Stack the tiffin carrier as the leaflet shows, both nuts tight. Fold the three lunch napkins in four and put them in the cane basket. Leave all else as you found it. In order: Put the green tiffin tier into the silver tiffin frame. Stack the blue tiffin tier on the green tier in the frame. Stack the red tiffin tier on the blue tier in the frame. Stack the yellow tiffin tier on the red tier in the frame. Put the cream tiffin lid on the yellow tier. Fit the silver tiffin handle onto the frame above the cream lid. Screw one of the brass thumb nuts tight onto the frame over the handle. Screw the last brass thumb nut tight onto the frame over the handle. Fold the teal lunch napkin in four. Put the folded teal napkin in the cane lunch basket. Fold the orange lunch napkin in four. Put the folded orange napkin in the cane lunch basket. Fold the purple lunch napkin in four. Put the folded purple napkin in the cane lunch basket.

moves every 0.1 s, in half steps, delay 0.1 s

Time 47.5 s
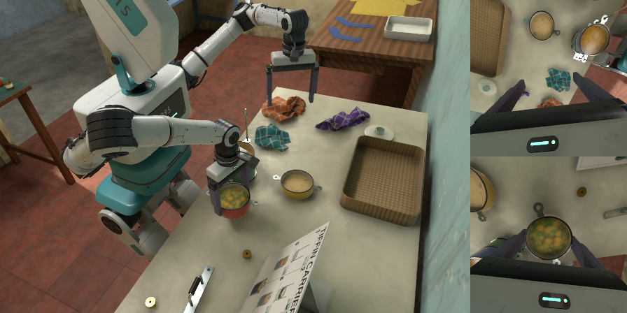C542 R484690417500600500435500424111e432590373 L536655487500600500401500488128e501601552

R503416499500480500500 L524534472500470500500
R501420504500476500500 L524536472500468500500
R499422508500472500500 L524534472499470497500
R501424511500470500500 L524534472499470497500
R500428513500470500500 L524532472498470499500
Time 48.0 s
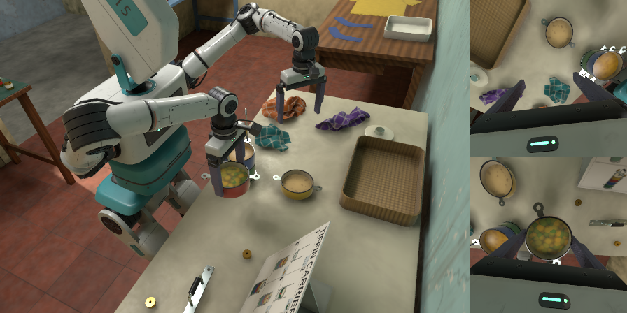C542 R484668418500600500456500410111e426586372 L543665479500600500409500460128e505602544

R500430513500470500500 L524534472500470500500
R499432515500470500500e493486515 L524534472500470500500e517514468
R499432516500470500500 L521532473500472500500
R500436519500470500500 L518526478498476499500
R501448523500470500500 L512518483499484497500
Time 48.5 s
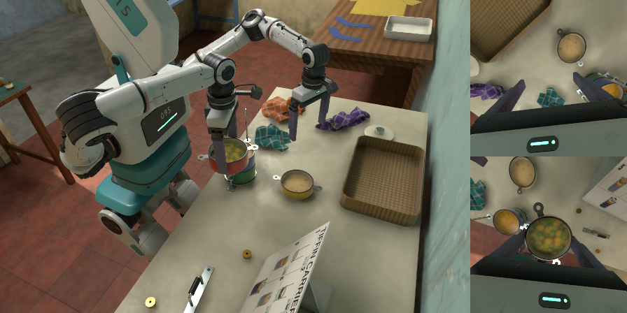C542 R484649423500600500484500401111e425583375 L549674472499600500423500436128e509604535

R502462532500470500500 L508512490500490500500
R505478542500468500500 L504506495500494500500
R508490551500468500500
R508496553500470500500
R507496555500470500500
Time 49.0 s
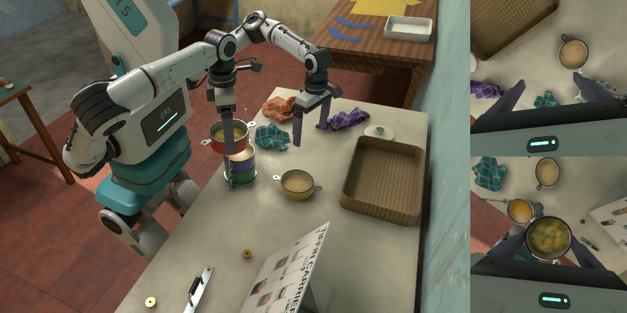C542 R485644435500600500514500401111e431583383 L550675470500600500426500432128e510605533

R510496554500468500500
R510498554500470500500
R507498555502470501500e521502539
R507496555502468501500
R508496553501470498500
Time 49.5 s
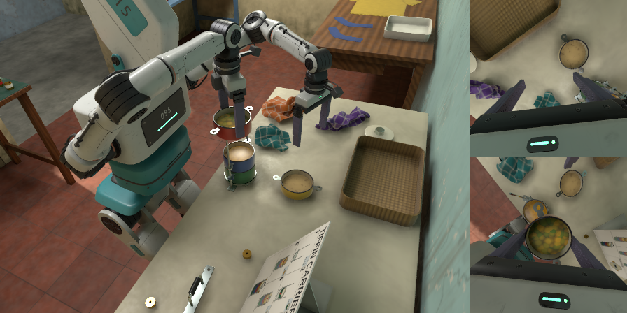C542 R487643451500600500546500411111e438584394 L550675470500600500426500432128e510605534

R508500551501472498500
R507504549500472500500
R506510544500476500500
R506524534500484500500
R503534522500492500500
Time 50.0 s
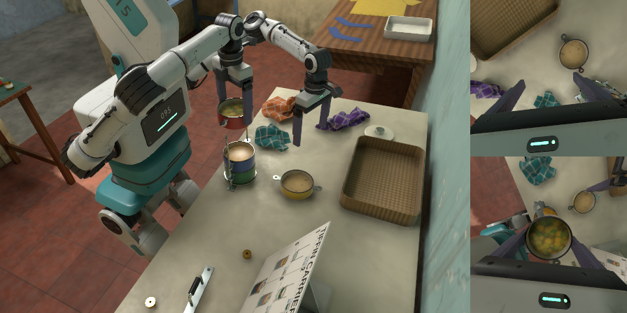C542 R489646462500600499563500423111e444587403 L550675470500600500426500432128e510605534

R501538515
R501536511
R500526506
R501516503
hold
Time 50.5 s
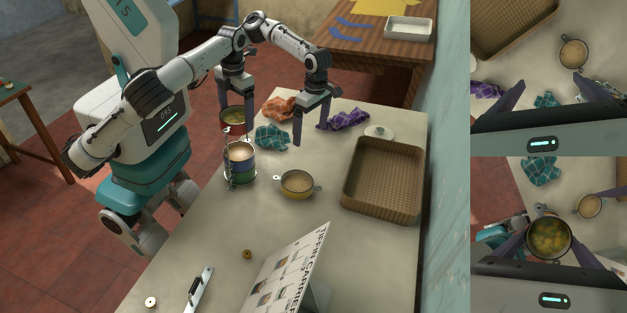C542 R489655465500600500564500423111e446590404 L550675470500600500426500432128e510605534

R500500500
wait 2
R498500499502498501500
hold
R498502499
R497506501
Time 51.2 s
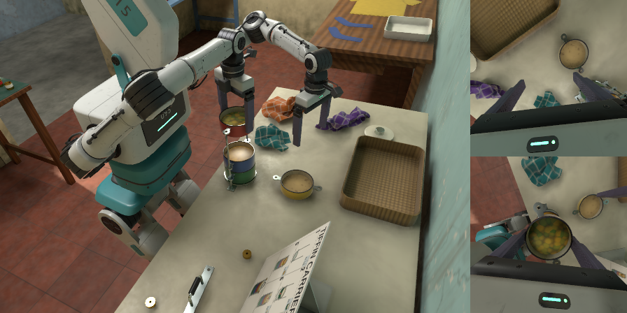C542 R489655465499600500565501424111e447590403 L550675470500600500426500432128e510605534

R497512501
R500514500498498499500
R500512500
R500510500
R500508500
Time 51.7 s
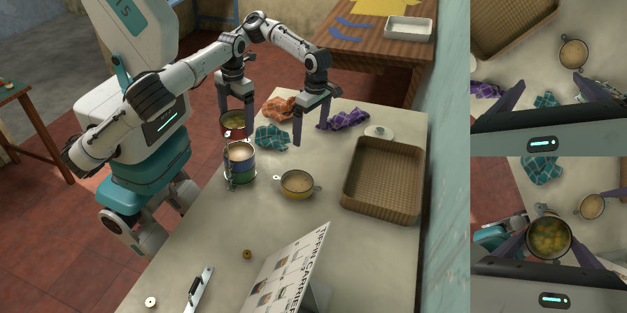C542 R489659465500600499565500424111e447591403 L550675470500600500426500432128e510605534

R500504500
R498502499
hold
R500498500
hold
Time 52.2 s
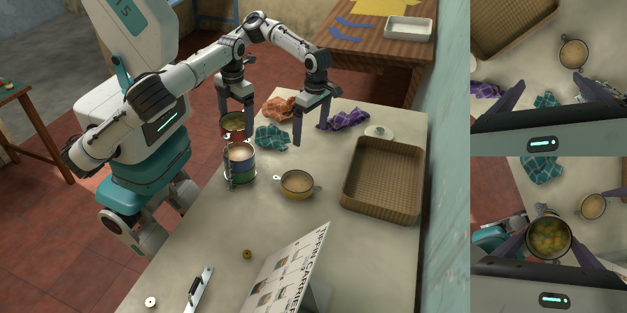C542 R489660465500600500565500424111e448591403 L550675470500600500426500432128e510605534

hold
R500504500
R500510500
R500520500
R500528500
R500534500e503506497
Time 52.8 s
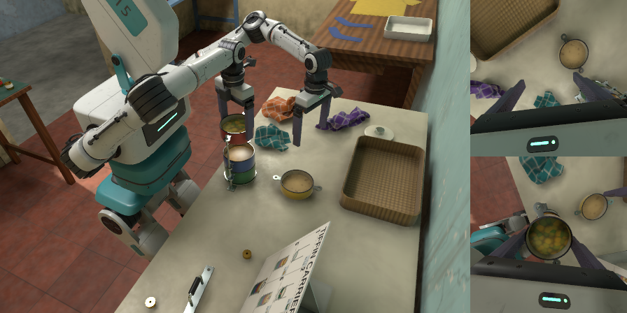C542 R489664465500600499565500424111e449592402 L550675470500600500426500432128e510605534

R500538500e505506497
R499540502e508510496
R499540502e508512496
R500536500e507512498
R502532501e507510498
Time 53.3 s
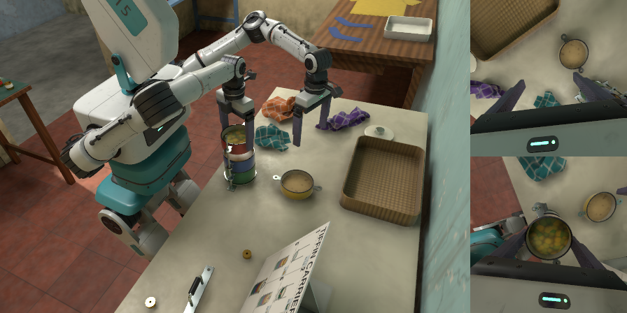C542 R489676465500600500565500424111e451595402 L550675470500600500426500432128e510605534

R500526500e505508497
R500520500e503506497
R500514500e503506499
R500510500e501502498
R500506500
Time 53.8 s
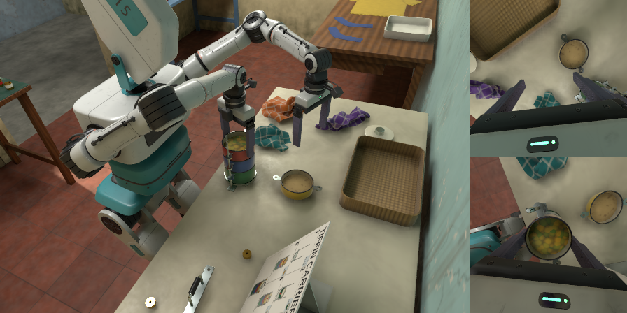C542 R489681465500600500565500424111e452597402 L550675470500600500426500432128e510605534

hold
R500502500500500500500
hold
hold
R500502500500500500517
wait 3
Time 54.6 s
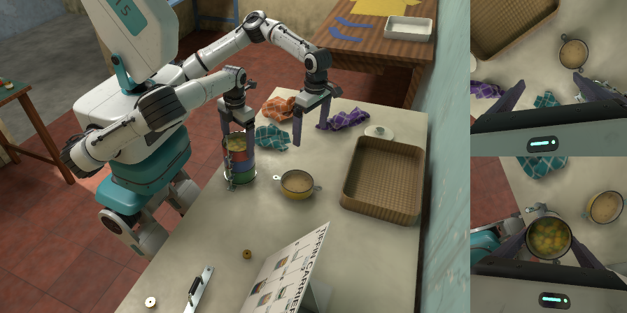C542 R489682465500600500565500424128e452597402 L550675470500600500426500432128e510605534

hold
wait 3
R500490500
R500478500
R500458500
R500440500
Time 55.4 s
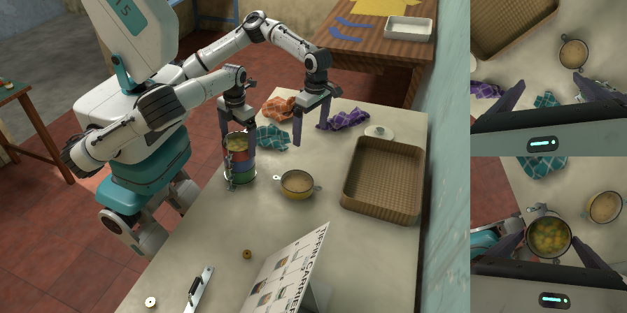C542 R489678465500600500565500424128e451596402 L550675470500600500426500432128e510605534

R500426500
R500418500
R499418497
R499420496
R496430488
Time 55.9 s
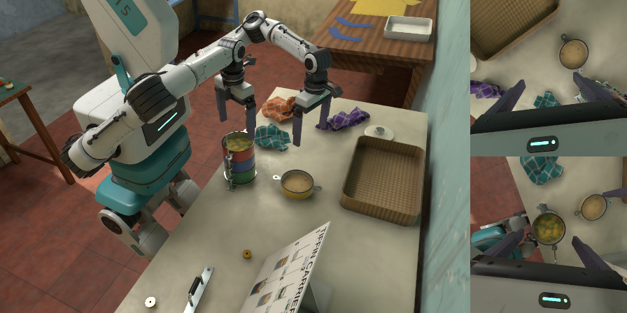C542 R489657465500600500565500424128e446589403 L550675470500600500426500432128e510605534

R491444476500498500500
R487464456500494500500
R480484439500492500500e473488447
R476498427500492500500
R475502422499492502500
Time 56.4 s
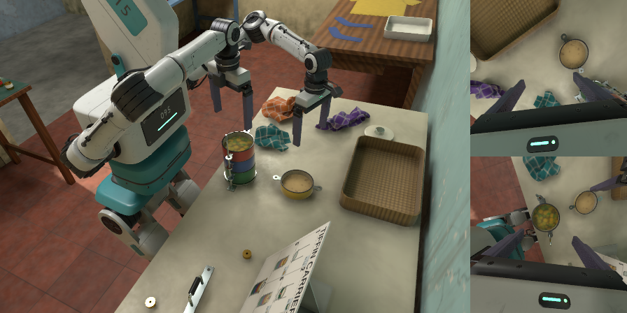C542 R485646454500600501569500427128e440586391 L550675470500600500426500432128e510605534

R474504420499492502500
R474506420498492499500
R475506418498492499500 L497504495
R474508420499492502497 L495510490
R476514420499490502500e461518441 L490520480
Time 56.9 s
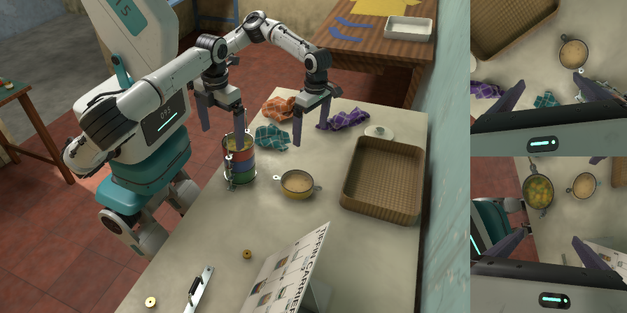C542 R478647431501600500574500433128e430590371 L550676470500600500426500432128e510605533

R480520422499490502488e459520444 L485526470
R481526424499490502500 L481532462e511518478
R480534426498490499492 L480536460e520540484
R482538427498490499500 L480538460e521550486
R484536434499492502500 L484526473498500499500e515538492
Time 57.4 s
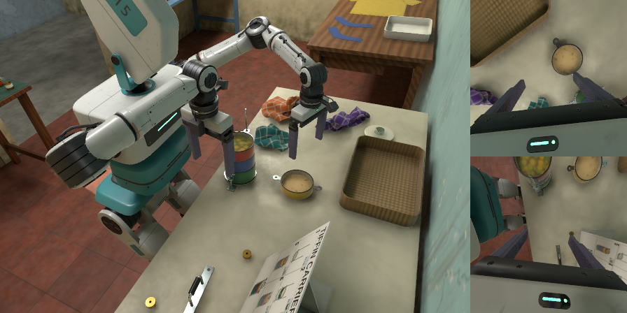C542 R472655410501600500581500441108e419598355 L545684460500600500426500432128e514612528

R490522459499494502500 L493510489
R496506488
hold
L500500500
R501500498 L500500500
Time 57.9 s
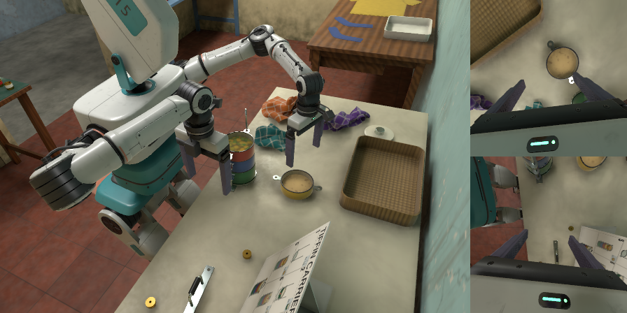C542 R471659403500600500583500444108e416600352 L544687458500600500426500432128e515614528

R499504491 L499498510
R496510482500498500492 L497496522e494488519
R490520465500496500500 L495494540e486476535
R487528449500494500484 L493492559e483476551
R485532438500490500500 L491490573
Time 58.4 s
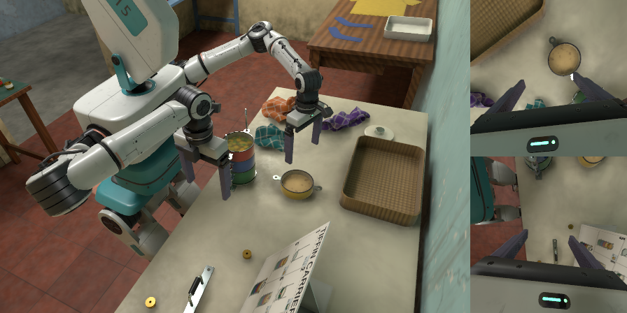C542 R469662396500600500584500446103e411605347 L543686465500600499426500432128e512610536

R484536434500490500492 L491488579
R484538429498490499500 L491486583e472492571
R484538427498490499492 L491486583e465484566
R482540427500490500500 L489486583e465496566
R482540427500490500492 L489488583e467512567
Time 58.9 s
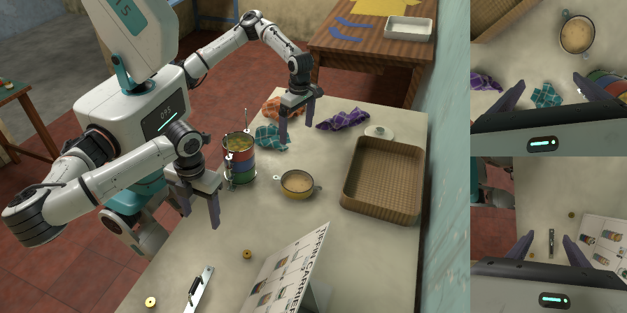C542 R465673375500600501589500455076e399616340 L540682489501600499426500432128e504609556

R482538427497490501500 L490488587
R484536429497490501492 L490488587
R485534436498492499500 L491488585
R487530443498494499500 L492488582
R490522459500494500500 L492488575
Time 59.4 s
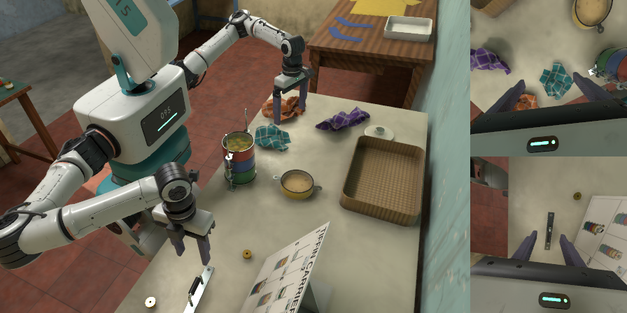C542 R461682358500600500593500462060e388624337 L537679511501600499426499432128e493617575

R496514475 L493490565
R497506489 L495494547
L497496528
L497498514
L499500504502500501500
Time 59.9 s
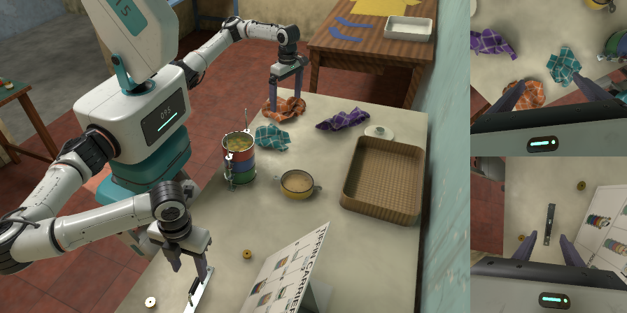C542 R459685353500600500593500464060e386626336 L535677524500600499426500432128e488624581

hold
hold
hold
hold
L501500503
L501500504
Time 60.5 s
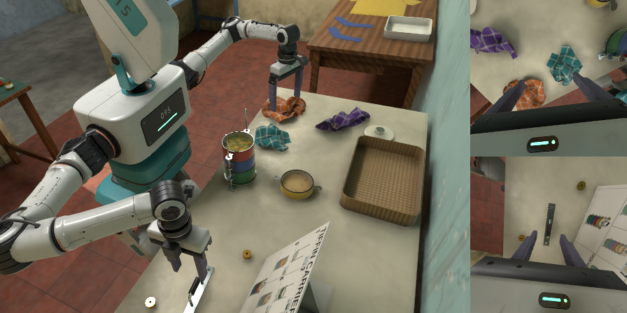C542 R459685353500600500593500464060e386626336 L535677524500600500426500433128e488624581

L500500506497498501500
L500500506497496501500
L499502508498496499500e492500506
L499502510498496499500e489498507
L499502510497496501500e491502508
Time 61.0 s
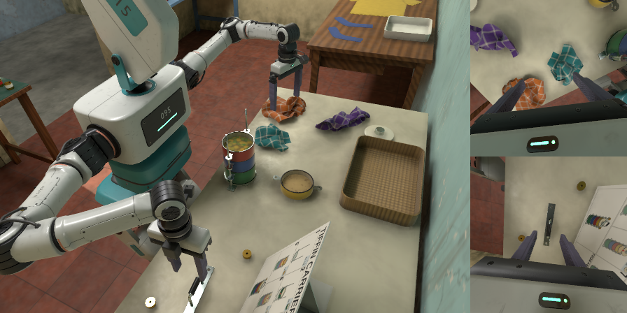C542 R459685353500600500593500464060e386626336 L535677527500600498429498430128e486624583

L499504510496494501500e491506508
L499504510496494501500e489506509
L499504510495494503500e489506509
L499506510495494503500e489506509
L497508508493494502500e488512511
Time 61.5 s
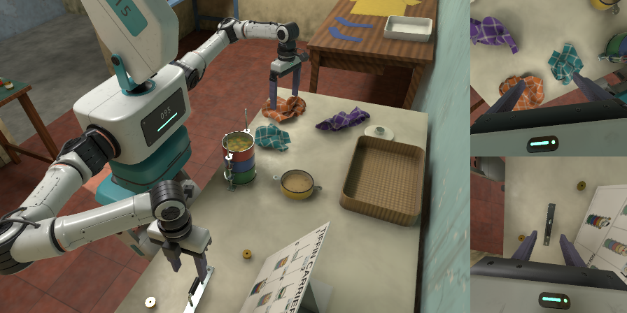C542 R459685353500600500593500464060e386626336 L535678529498600493432494426128e483626585

L496508505493494502500e488514511
L497510503493494502500e491514508
L496510501491494503500e491516508
L496512499491496503500e491516508
L497514495491496503500e494520506
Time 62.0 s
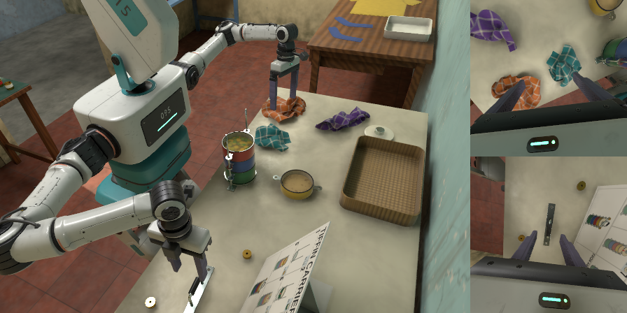C542 R459685353500600500593500464060e386626336 L534681530497599485437486424128e480631588

L497514491491496503500e496524505
L496514486491498503500e496520505
L496514482488500504500e501520503
L497512478488500504500
L498512474490502505500
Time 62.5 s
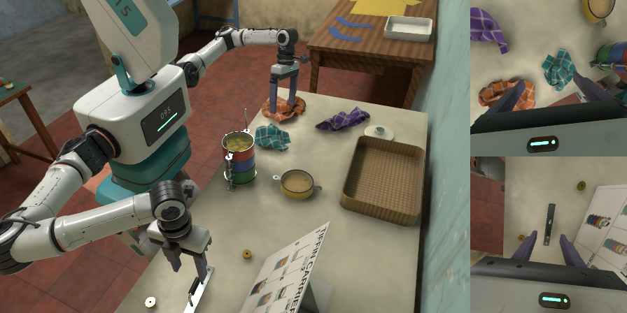C542 R459685353500600500593500464060e386626336 L533685525493596473439475425128e480636588

L497512472490502505500e509528497
L496512467489504503500e507504498
L496508463491506501500e513514494
Re499500502 L499506460491506503500e518512489
L499504460492506504500e520502492
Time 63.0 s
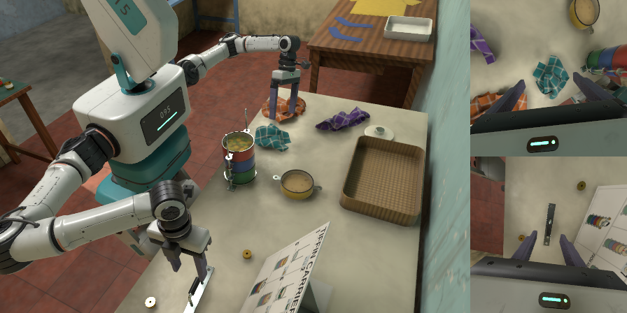C542 R459685353500600500593500464060e386625336 L532688516489593466437467430128e483643586

L497502459493508502500e521502488
L497500459495508503500e524504485
L496502461497508501500e525502483
L497500463500508500500e525496483
L496500467502508501500e525490483
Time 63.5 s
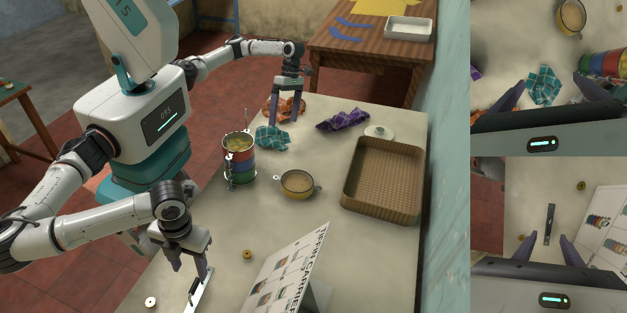C542 R459685353500600500593500464060e386625336 L531688505485592464432464436128e490643581

L496498469503508499500e522488484
L498496474505508497500e523486482
Re500500500 L499496478507508498500e521482480
Re500502500 L500496481509506499500e519478481
L503494486509504497500e516476482
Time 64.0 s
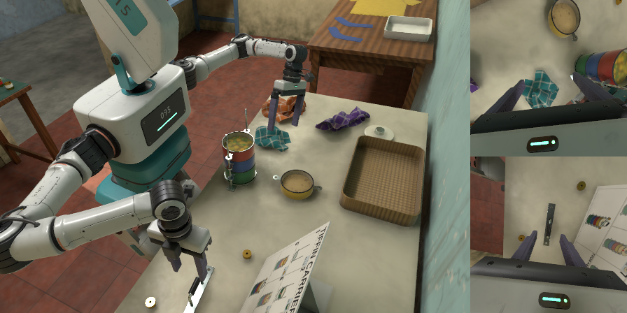C542 R459685353500600500593500464060e386625336 L531687498483594470427468440128e496639576

L503492491510504495500e511472485
L504494495510504495500e511470485
L506492500510504495500e509468486
L507490504511502493500e506468489
L508490507511500493500e503470491
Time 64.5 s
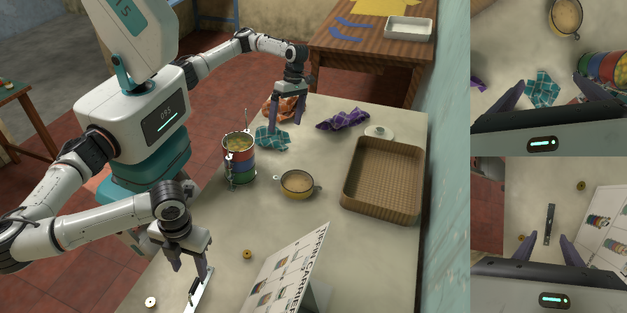C542 R460685353500600500593500464060e386625336 L532685497487597481424478439128e499630572

L508490509513500494500e504470489
L509488509511498493500e501468490
L511488512510498495500e498468493
L510488514510498495500e498472493
L509488516508498494500e495474496
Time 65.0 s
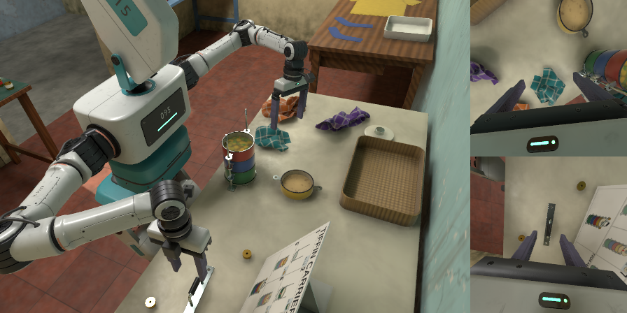C542 R459685353500600500593500464060e386625336 L535682500493599491424489436128e499622570

L508488515508498494500e494476498
L508490515508496494500e495478496
L508490515508496496500e494480498
L506490513506498496500e494482498
L507492511506498496500e494484498
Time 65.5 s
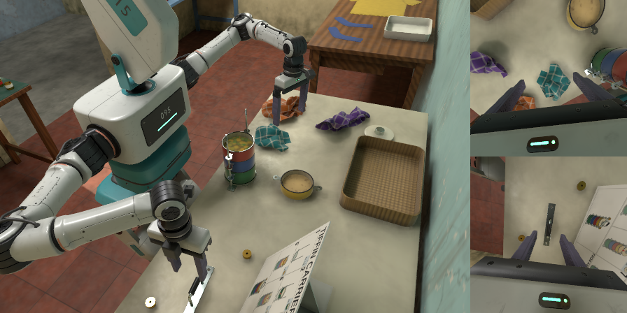C542 R459685353500600500593500464060e386625336 L537679505498600498425497434128e497616569

L505494510e496490499
L504496508503498499500e496492501
L503498505e498494499
L501498503
hold
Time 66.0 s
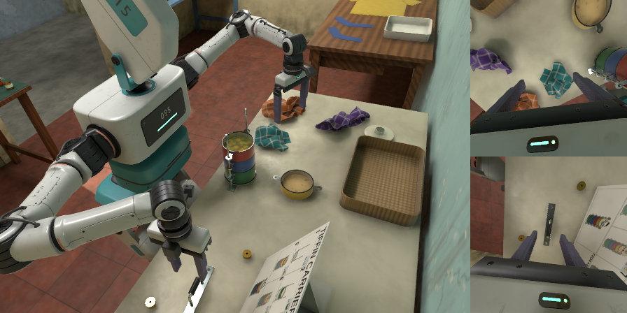C542 R459685353500600500593500464060e386625336 L538678506500600500426500433128e497614569

L500500500
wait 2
L501502492
L500506481
L498510461e521502475
L500514443
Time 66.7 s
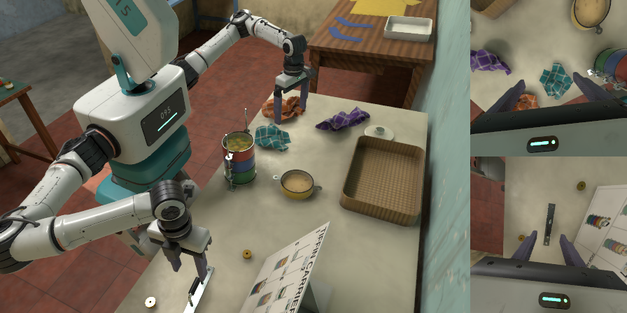C542 R459685353500600500593500464060e386625336 L538679502500600500426500433128e499614566

L500518430
L499518422
L499520420
L501520420e525484432
L501520420
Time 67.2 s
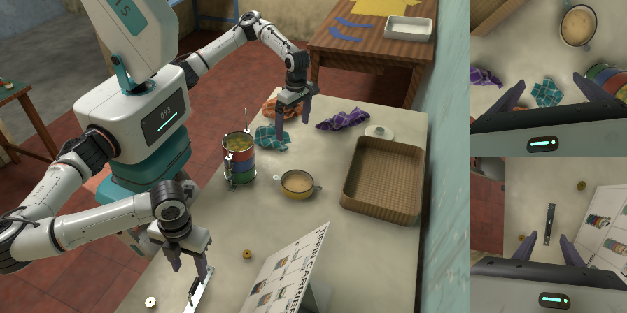C542 R459685353500600500593500464060e386625336 L538684483499600500426500433128e508610549

L499520420
L499522420
L501522422
L501520422e512502426
L499524426
